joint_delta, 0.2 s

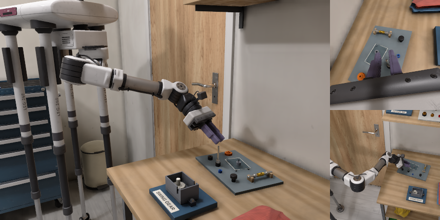R joints 60 96 -105 108 -143 56 83, 884 -102 107, 77 -16 -62, -20 -98 1, 19. Torso joints 630. Base. Camera 1163 -903 428, -50 83 -25, 86 51 -3

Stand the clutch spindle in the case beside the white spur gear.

R498484491496481499505500 B500500500
